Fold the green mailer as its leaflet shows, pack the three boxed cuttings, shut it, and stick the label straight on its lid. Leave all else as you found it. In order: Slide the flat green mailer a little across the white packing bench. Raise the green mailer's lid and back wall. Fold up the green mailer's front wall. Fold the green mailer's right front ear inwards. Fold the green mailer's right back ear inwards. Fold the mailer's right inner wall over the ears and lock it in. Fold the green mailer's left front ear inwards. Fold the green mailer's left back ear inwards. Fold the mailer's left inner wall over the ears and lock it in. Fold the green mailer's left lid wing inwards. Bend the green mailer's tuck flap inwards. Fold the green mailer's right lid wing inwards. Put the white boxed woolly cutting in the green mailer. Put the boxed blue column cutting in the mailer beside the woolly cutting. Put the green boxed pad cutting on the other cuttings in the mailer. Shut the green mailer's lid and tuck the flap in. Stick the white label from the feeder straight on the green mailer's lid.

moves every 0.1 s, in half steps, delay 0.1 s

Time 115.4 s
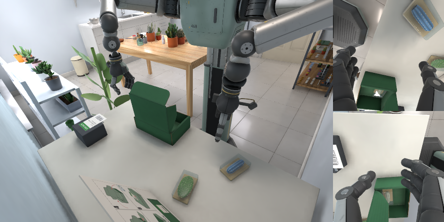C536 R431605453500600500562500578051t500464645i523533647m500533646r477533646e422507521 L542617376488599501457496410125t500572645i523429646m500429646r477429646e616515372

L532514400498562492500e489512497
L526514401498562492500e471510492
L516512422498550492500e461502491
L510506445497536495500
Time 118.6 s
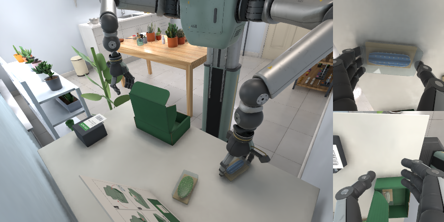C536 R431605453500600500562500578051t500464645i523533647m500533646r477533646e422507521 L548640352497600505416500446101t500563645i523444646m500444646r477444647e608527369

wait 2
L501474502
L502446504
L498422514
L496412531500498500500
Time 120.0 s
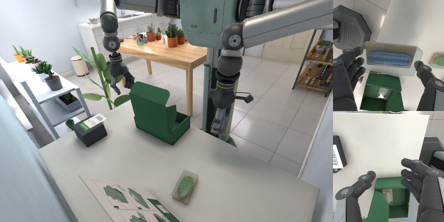C536 R431605453500600500562500578051t500464645i523533647m500533646r477533646e422507521 L538612385495600501465499406101t500562645i523444647m500444647r477444647e611517370

L448494587503432501500e411482494
L445496585503432501500e393470501
L440498580500432500500e385482508
L435500579501432502500e384496515
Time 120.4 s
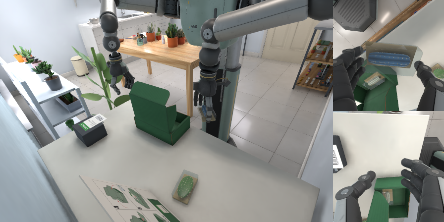C536 R431605453500600500562500578051t500464645i523533647m500533646r477533646e422507521 L526611403495600499516500401101t500562645i523444647m500444647r477444647e591513369

L432504573501432502500e381486527
L428506566501432502500e385490534
L423510560500432500500e391506538
L418512551503438501500e401518544
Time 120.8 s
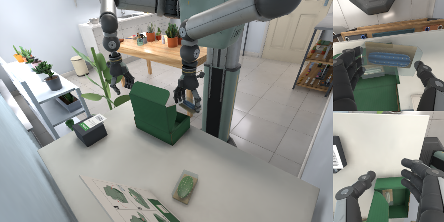C536 R431605453500600500562500578051t500464645i523533647m500533646r477533646e422507521 L510613418496600496563500422101t500562645i523444647m500444647r477444647e565511375

L413518536501462502500
L414522522
L433524505500498500500
L453520493
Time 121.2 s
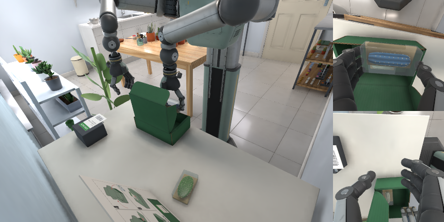C536 R431605453500600500562500578051t500464645i523533647m500533646r477533646e422507521 L491617425497600495579499439101t500562645i523444647m500444647r477444647e545515384

L478510491
hold
hold
hold
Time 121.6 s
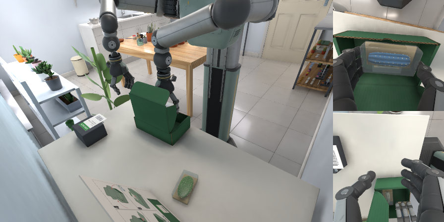C536 R431605453500600500562500578051t500464645i523533647m500533646r477533646e422507521 L486620423497600496579499439101t500562645i523444647m500444647r477444647e541518387

hold
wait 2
L504498498
hold
hold
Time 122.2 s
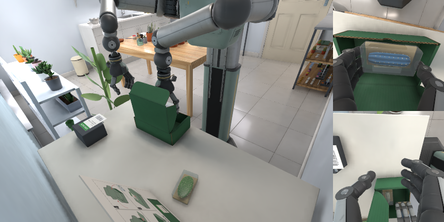C536 R431605453500600500562500578051t500464645i523533647m500533646r477533646e422507521 L486619423497600495579499439101t500562645i523444647m500444647r477444647e541517387

hold
L504532500
L504566498
L501580497e488550506
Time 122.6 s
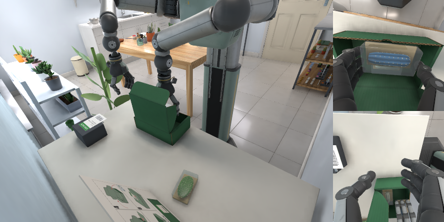C536 R431605453500600500562500578051t500464645i523533647m500533646r477533646e422507521 L487624423497600495579499439101t500562645i523444647m500444647r477444647e541519387

Re500502496 L501574497e488544508
L503552501
L503524501
L503508501
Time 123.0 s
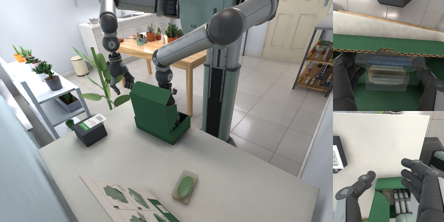C536 R431605453500600500562500578051t500464645i523533647m500533646r477533646e422507521 L486638422497600495579499439101t500563645i523443647m500443647r477444647e539529388

hold
L503504501500500500500
hold
Lt500493501i500505500m500504500r500503500
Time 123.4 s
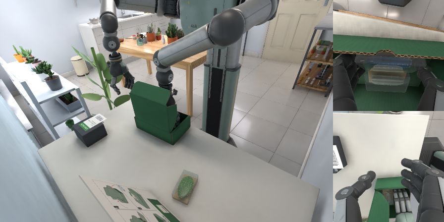C536 R431605453500600500562500578051t500464645i523533647m500533646r477533646e422507521 L486638422496600496579500438101t500563645i523443647m500444647r477444647e539529388

L501502502t500498500i500502500m500501500r500501500
L499502503t500500501i500499500m500499500r500499500
L499500503t500500501
L503492501t500500501i500499500m500499500r500499500
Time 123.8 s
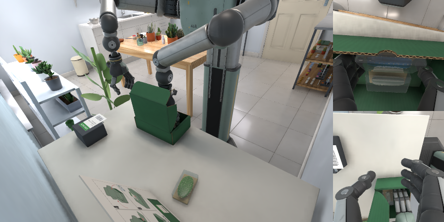C536 R431605453500600500562500578051t500464645i523533647m500533646r477533646e422507521 L486638423497600495579500438104t500565645i523443646m500443646r477443647e539529388

L504466500i500499500m500498500r500498500
L505442497t500502500i500496500m500496500r500496500
L505432497t500505499i500492500m500492500r500492500
L511434499t500507500i500491500m500491500r500490500e513456491
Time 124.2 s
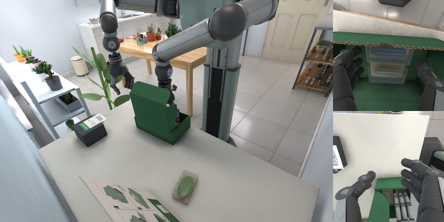C536 R431605453500600500562500578051t500464645i523533647m500533646r477533646e422507521 L486630422497600495579500438108t500566645i523440646m500440647r477440647e540526387

L541440501i500492500m500491500r500491500e530454480
L576446499500502500500i500495500m500495500
L594456477500512500500
L592470452500522500500
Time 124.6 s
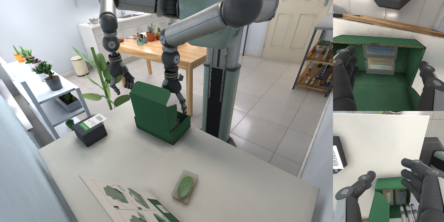C536 R431605453500600500562500578051t500464645i523533647m500533646r477533646e422507521 L497618422496600495578500437124t500572645i523430646m500430646r477429647e547516383

L581482429499534503500
L568490413499542503500e612484460
L554496405499544503500e607486472
L538500399499546503500
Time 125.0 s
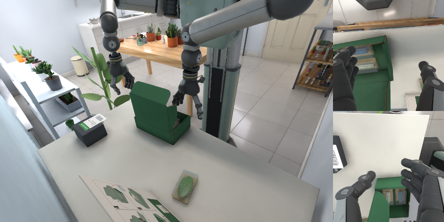C536 R431605453500600500562500578051t500464645i523533647m500533646r477533646e422507521 L513614406493600497558501419125t500572645i523430646m500430646r477429647e570512373

L525504395499546503500
L513506390498546501500
L500508392499544503500
L492508394497546504500
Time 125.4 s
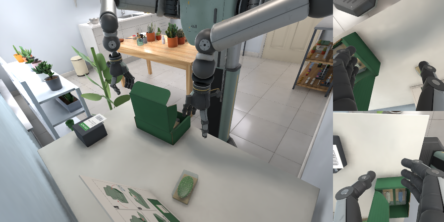C536 R431605453500600500562500578051t500464645i523533647m500533646r477533646e422507521 L517615382490600500527502404125t500572645i523430646m500430646r477429647e588512370

L483510396497546504500e491500500
L475510396497546504500e470496502
L468510399497546504500
L462510400497546504500e439518504
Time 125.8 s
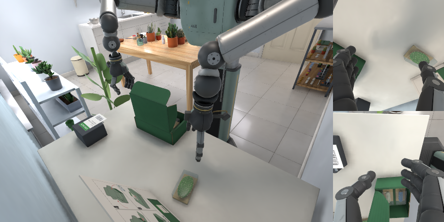C536 R431605453500600500562500578051t500464645i523533647m500533646r477533646e422507521 L513618359487599503493502400125t500572645i523430646m500430647r477429647e588512370

L457512403499546503500e425532507
L457512407500544504500
L462508425497536504500
L471504448497524504500e432536517
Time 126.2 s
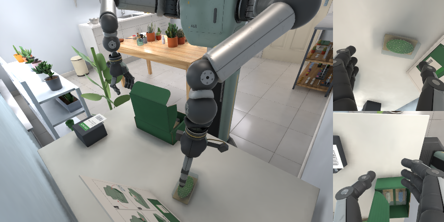C536 R431605453500600500562500578051t500464645i523533647m500533646r477533646e422507521 L504621338487599508460502408125t500572645i523430646m500430647r477429647e573517371

L487500475499512503500
L499498494498504501500
L502496499
hold
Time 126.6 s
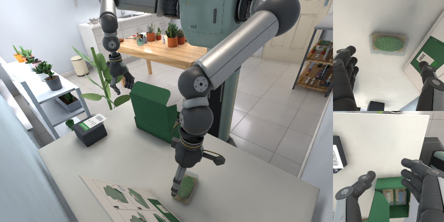C536 R431605453500600500562500578051t500464645i523533647m500533646r477533646e422507522 L501621332486599508452500412125t500572645i523430646m500430647r477429647e565521374

L503504501t500498500i500502500m500502500r500502500
L500532504t500495500i500506500m500506500r500505500
L497562508t500492500i500509500m500508500r500508500
L499576507t500490500i500510500m500510500r500509500
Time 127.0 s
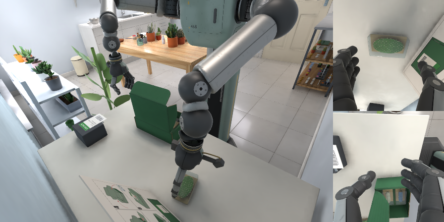C536 R431605453500600500562500578051t500464645i523533647m500533646r477533646e422507522 L501626333486599508452500412117t500569645i523434647m500434647r477433647e564523374

L500572504t500491500i500510500m500510500r500510500
L502548504t500493500i500510500m500511500r500511500
L502522504t500498500i500501500m500501500r500504500
L504512503t500501501i500500501r500498500
